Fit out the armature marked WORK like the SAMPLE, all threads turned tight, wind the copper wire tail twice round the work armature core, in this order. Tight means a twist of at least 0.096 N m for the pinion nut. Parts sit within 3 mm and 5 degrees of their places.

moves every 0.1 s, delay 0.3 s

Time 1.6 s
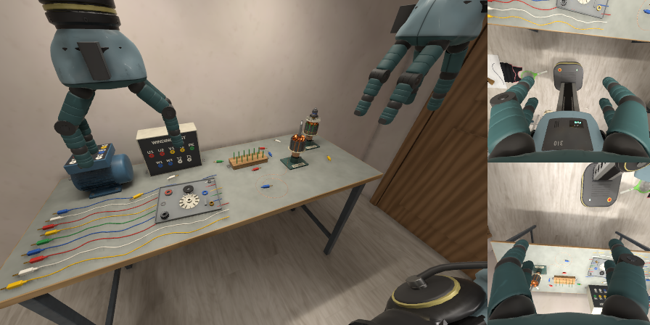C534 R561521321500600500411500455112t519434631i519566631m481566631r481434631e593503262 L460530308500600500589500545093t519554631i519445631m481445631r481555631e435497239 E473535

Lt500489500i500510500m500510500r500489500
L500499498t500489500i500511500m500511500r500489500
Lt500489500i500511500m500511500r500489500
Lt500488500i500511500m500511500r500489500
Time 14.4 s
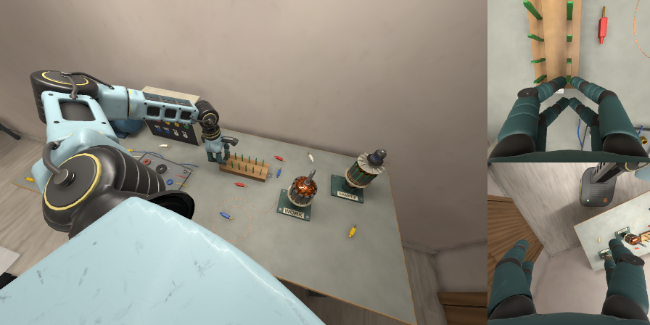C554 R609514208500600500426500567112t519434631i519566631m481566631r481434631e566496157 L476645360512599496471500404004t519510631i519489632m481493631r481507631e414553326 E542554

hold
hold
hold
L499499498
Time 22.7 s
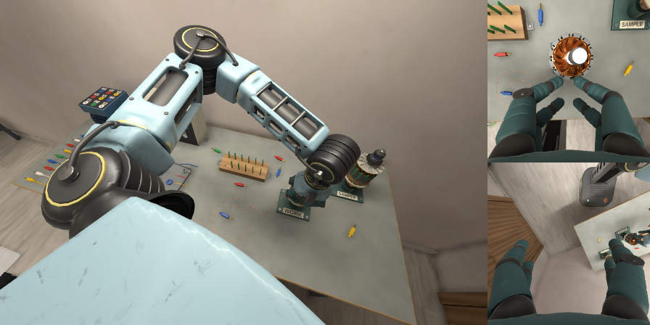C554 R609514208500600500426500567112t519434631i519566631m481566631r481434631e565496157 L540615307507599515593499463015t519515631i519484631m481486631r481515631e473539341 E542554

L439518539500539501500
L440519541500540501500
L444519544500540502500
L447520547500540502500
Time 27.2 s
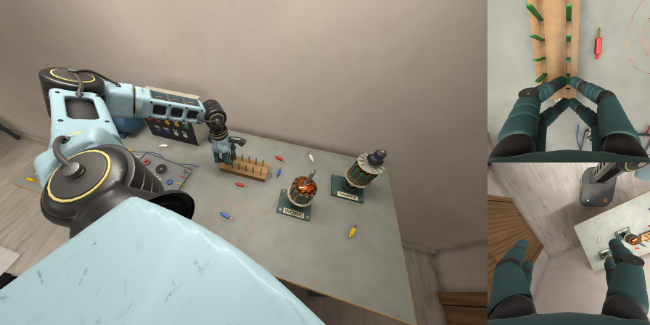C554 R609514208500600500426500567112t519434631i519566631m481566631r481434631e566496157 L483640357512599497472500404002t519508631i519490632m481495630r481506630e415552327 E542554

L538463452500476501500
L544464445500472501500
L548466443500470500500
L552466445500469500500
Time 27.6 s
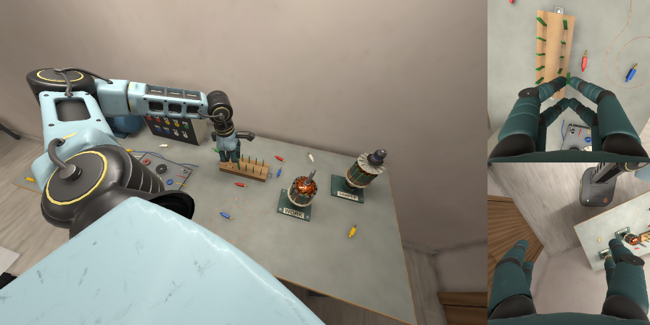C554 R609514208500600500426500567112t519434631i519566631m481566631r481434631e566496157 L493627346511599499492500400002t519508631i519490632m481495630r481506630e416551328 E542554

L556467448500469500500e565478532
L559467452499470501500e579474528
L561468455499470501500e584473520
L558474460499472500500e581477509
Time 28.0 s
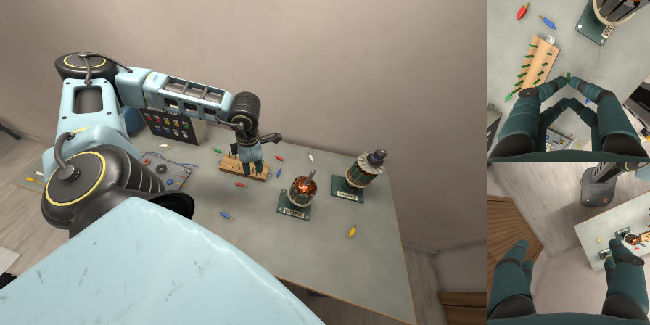C554 R609514208500600500426500567112t519434631i519566631m481566631r481434631e566496157 L511615327510599504529501404002t519508631i519490632m481495630r481506630e431547337 E542554

L551481465499476500500
L538493474499482500500
L525502482499488499500
L513509491500493499500
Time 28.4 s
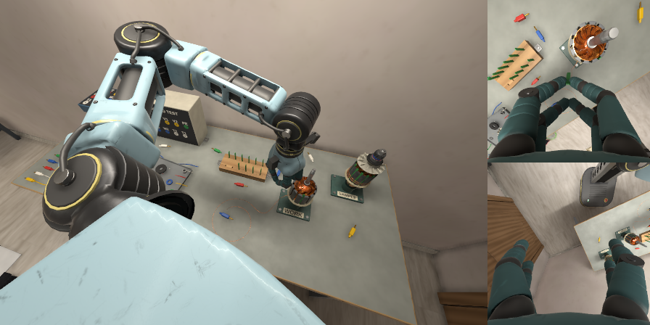C554 R609514208500600500426500567112t519434631i519566631m481566631r481434631e565496157 L531605313506600507559502420002t519508631i519490632m481495630r481506630e459538342 E542554

L505510497
L500507500
hold
L499501499
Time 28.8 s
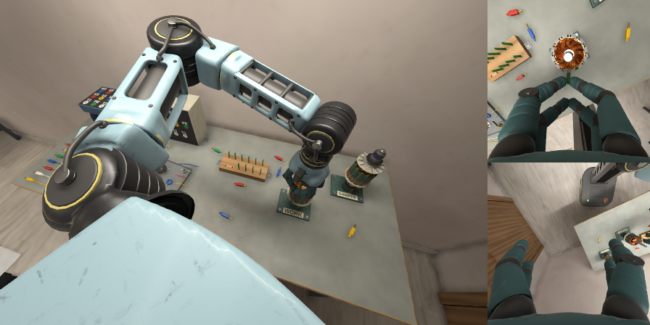C554 R609514208500600500426500567112t519434631i519566631m481566631r481434631e565496157 L538607309505600508568502427002t519508631i519490632m481495630r481506630e469538342 E542554

hold
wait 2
L499501500
L498504500
L498506500
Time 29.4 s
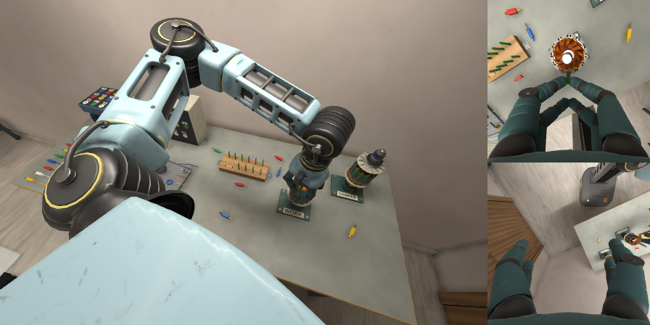C554 R609514208500600500426500567112t519434631i519566631m481566631r481434631e566496157 L538608308506600507568502427002t519508631i519490632m481495630r481506630e470538342 E542554

L498506500
L499506500
L499506500
L499506500
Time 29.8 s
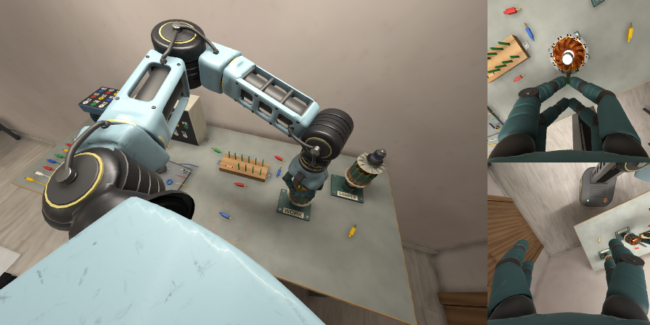C554 R609514208500600500426500567112t519434631i519566631m481566631r481434631e566496157 L538609308506600507568502427002t519508631i519490632m481495630r481506630e470539342 E542554

L499506499
L499506499
L498506499
L498506500
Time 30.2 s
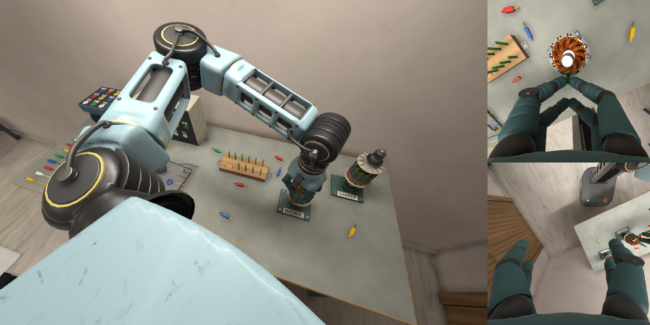C554 R609514208500600500426500567112t519434631i519566631m481566631r481434631e566496157 L538611309506600507568501427002t519508631i519490632m481495630r481506630e470540342 E542554

L499505500
L499505500
L499506499
L499506499
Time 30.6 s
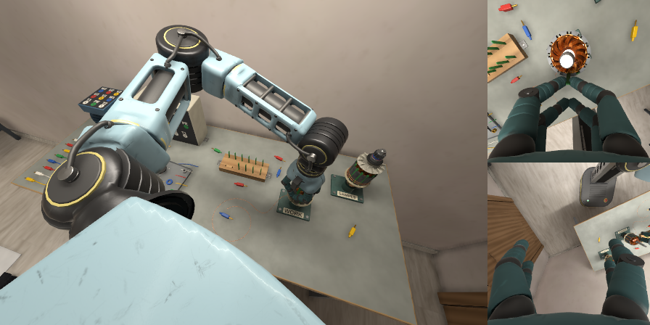C554 R609514208500600500426500567112t519434631i519566631m481566631r481434631e566496157 L538614309506600507568502427002t519508631i519490632m481495630r481506630e470541342 E542554

L499506500
L499506500
L498506500
L498506500
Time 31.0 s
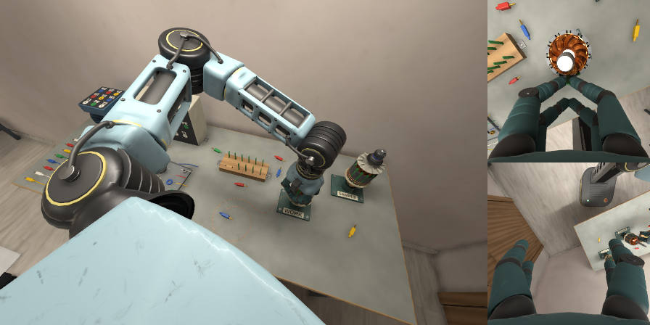C554 R609514208500600500426500567112t519434631i519566631m481566631r481434631e566496157 L538616308506600507568501427002t519508631i519490632m481495630r481506630e471542342 E542554

L499505500
L499504500
hold
hold
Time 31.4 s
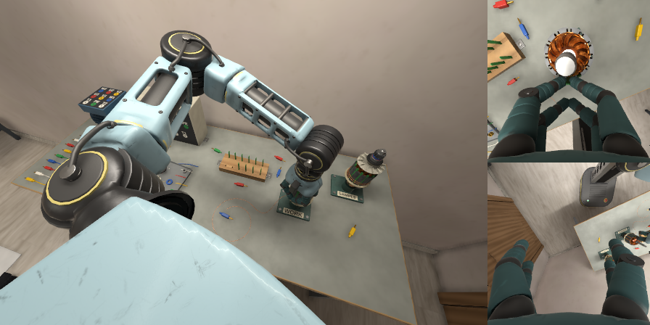C554 R609514208500600500426500567112t519434631i519566631m481566631r481434631e566496157 L538618309506600507568502427002t519508631i519490632m481495630r481506630e471543342 E542554

hold
L499499499
hold
Lt500496498i500508497m500505498r500495498
Lt500501500i500501500m500499500r500499500
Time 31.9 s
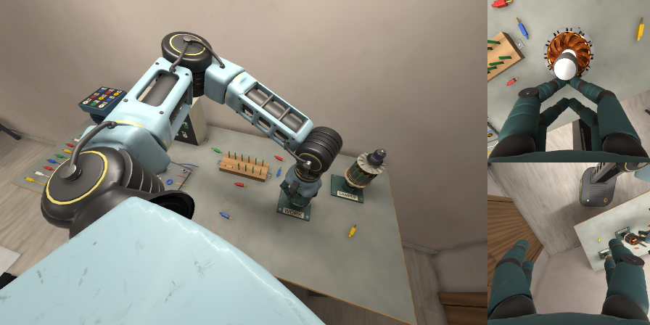C554 R609514208500600500426500567112t519434631i519566631m481566631r481434631e566496157 L538619308506600507568502427002t519508631i519490632m481495630r481506630e471544342 E542554

L499499500t500502500i500498500m500498500r500502500
Lt500504500i500496500m500496500r500504500
Lt500506500i500493499m500493500r500507500
Li500495499
Li500498499m500495500r500505500
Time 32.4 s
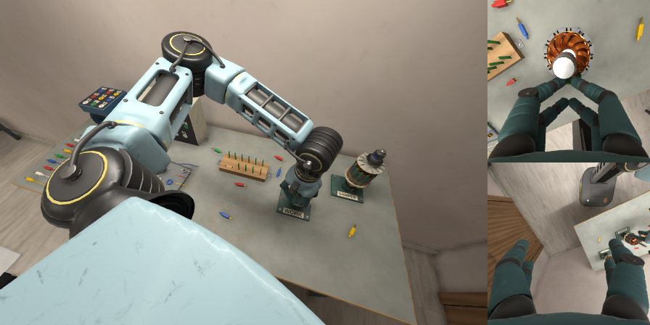C554 R609514208500600500426500567112t519434631i519566631m481566631r481434631e566496157 L538619308506600507568502427007t519511632i519488632m481492631r481508631e471544342 E542554

Li500501499
Lt500503500
L499499499i500501500m500499500
L499497499
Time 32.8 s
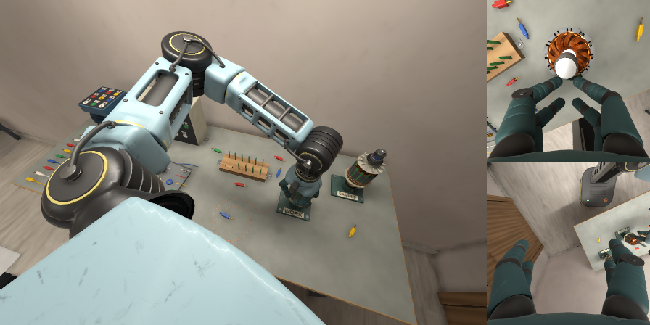C554 R609514208500600500426500567112t519434631i519566631m481566631r481434631e566496157 L538619309506600507568501427014t519514631i519484631m481486631r481514631e471544342 E542554

L499493499
L496490502500502500500t500499500
L492488506500504500500
L485491514500509500500
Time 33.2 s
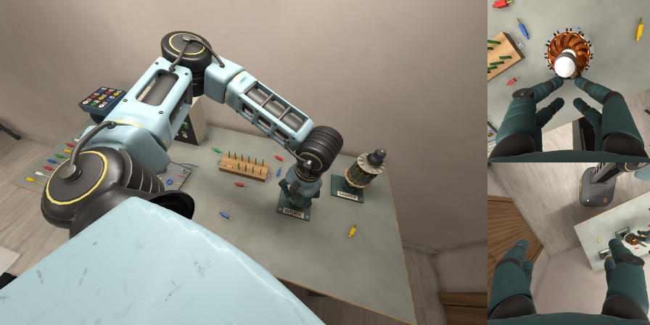C554 R609514208500600500426500567112t519434631i519566631m481566631r481434631e566496157 L538618308506600507568501427016t519516631i519485631m481485631r481515631e471543342 E542554

L477495522500514499500
L468503530500519499500
L461511536500523499500e443505499
L457517540500525500500
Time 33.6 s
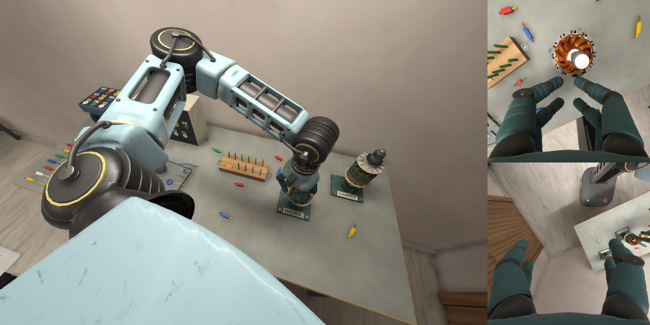C554 R609514208500600500426500567112t519434631i519566631m481566631r481434631e565496157 L535615312507600507563501422014t519515631i519485631m481485631r481515631e467542343 E542554

L456519542500527500500
L456520542500527500500
L456520542501527499500
L456521541501527499500
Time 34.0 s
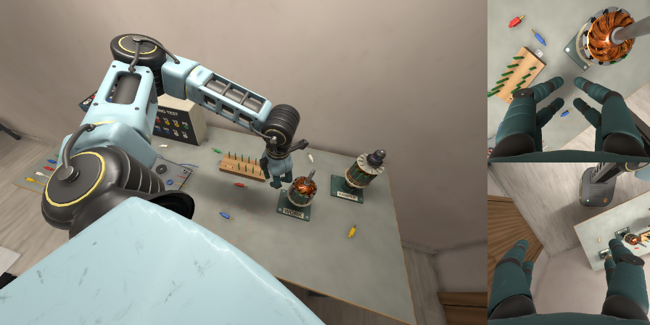C554 R609514208500600500426500567112t519434631i519566631m481566631r481434631e566496156 L520620326510599504535500406014t519515631i519485631m481485631r481515631e443546341 E542554

L456521541501528500500
L458521540500527500500
L461522538500525500500
L467522532500521500500
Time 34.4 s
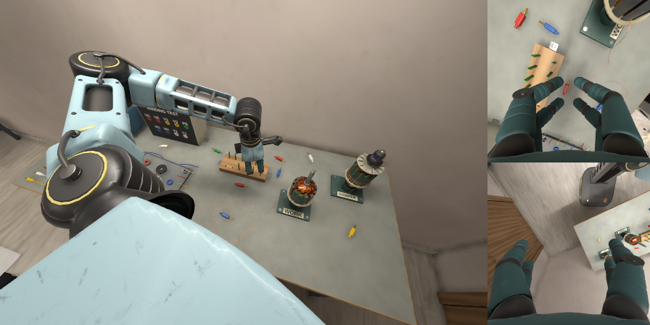C554 R609514208500600500426500567112t519434631i519566631m481566631r481434631e566496156 L507627339512599501507500400014t519515631i519485631m481485631r481515631e429549336 E542554

L474521524501516500500
L483517516501511500500
L490513508
L496508503
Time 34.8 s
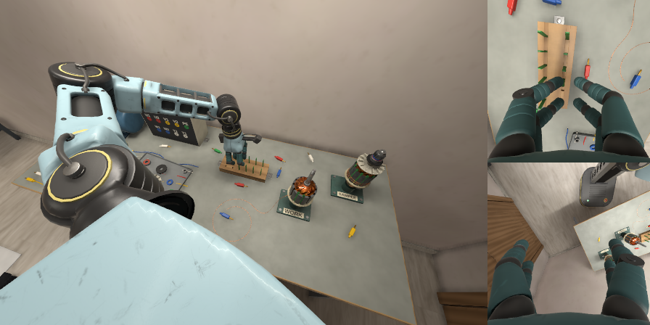C554 R609514208500600500426500567112t519434631i519566631m481566631r481434631e566496156 L493636353512599496476499403014t519515631i519485631m481485631r481515631e420552331 E542554

hold
L500501499
hold
hold
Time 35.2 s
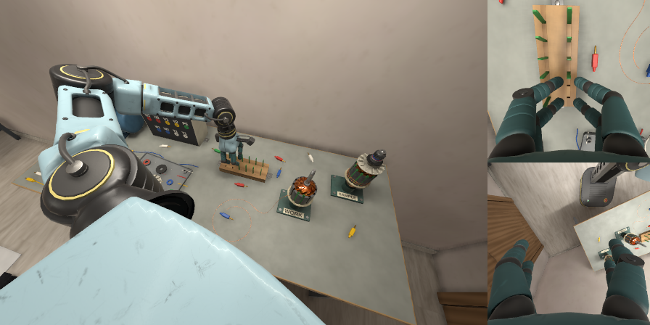C554 R609514208500600500426500567112t519434631i519566631m481566631r481434631e566496156 L490639356511599496471500404014t519515631i519485631m481485631r481515631e420552331 E542554

L500506499
L500512499
L499514499
L499512499t500495500i500505500m500505500r500496500
L499508498
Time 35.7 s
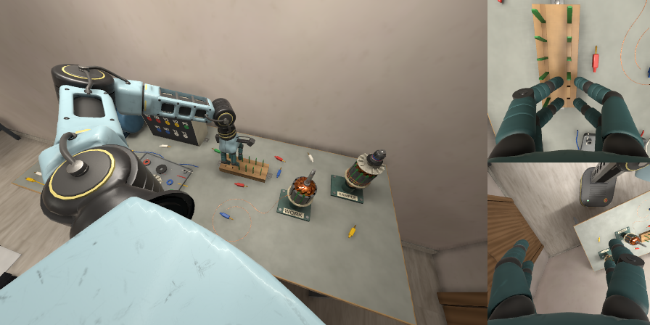C554 R609514208500600500426500567112t519434631i519566631m481566631r481434631e566496156 L490642356511599496471500404014t519515631i519485631m481485631r481515631e421553331 E542554

L499505499t500495500i500505500r500496500
Lt500495500i500505500m500505500r500496500
Lt500497500i500503500m500505500r500496500
Lt500500499i500500499r500496500
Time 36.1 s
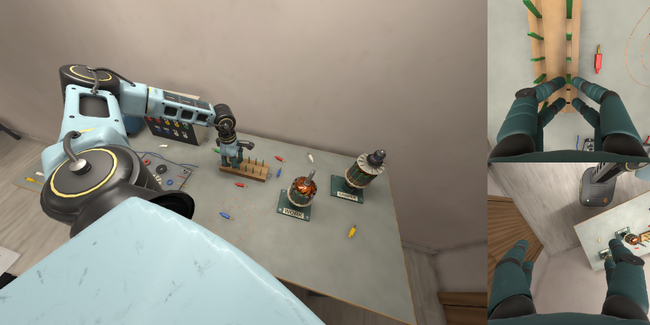C554 R609514208500600500426500567112t519434631i519566631m481566631r481434631e566496156 L490645355511599496471500404006t519511631i519489631m481489631r481512631e422553332 E542554

Lt500501499m500504500r500496500
Li500501499r500496500
Lt500496499i500506498m500504498r500497498
L500499499t500492498i500511496m500508496r500492496
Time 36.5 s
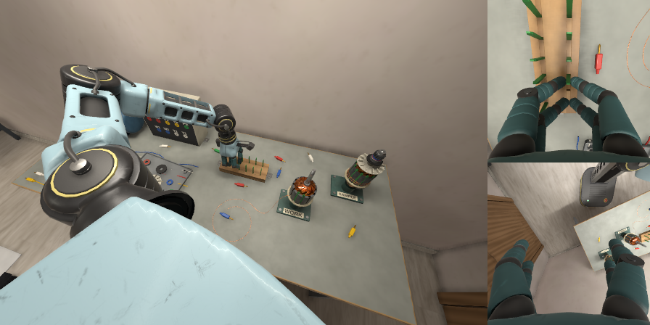C554 R609514208500600500426500567112t519434631i519566631m481566631r481434631e566496156 L490645356511599496471500404006t519510631i519488631m481493631r481508631e422553332 E542554

Lt500491497i500513495m500511494r500490495
L500497499
L500493499i500513495
L500485498
L502478496
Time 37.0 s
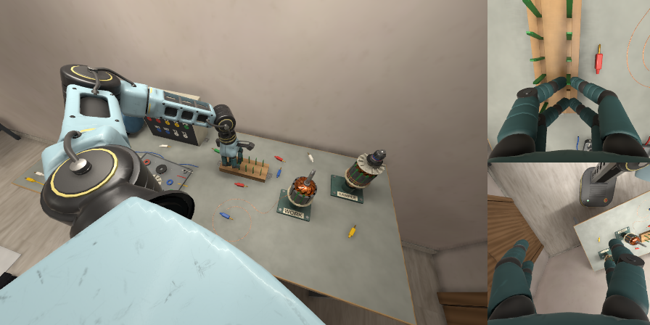C554 R609514208500600500426500567112t519434631i519566631m481566631r481434631e566496156 L490645356511599496471500404002t519508631i519490631m481495630r481507630e422553332 E542554

L506471490500498500500
L511466484500496500500
L517464474500492501500
L523465466500490501500
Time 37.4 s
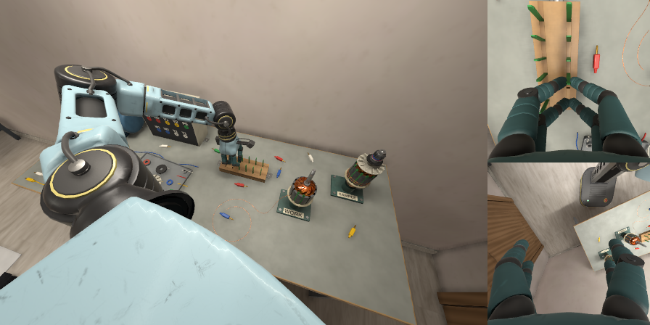C554 R609514208500600500426500567112t519434631i519566631m481566631r481434631e566496156 L491640355512599497471500404002t519508631i519490631m481495630r481507630e420552331 E542554

L528467460500488501500
Re500501500 L531469457500487501500e519490513
L534470457500487501500e527486516
L537470458500487501500
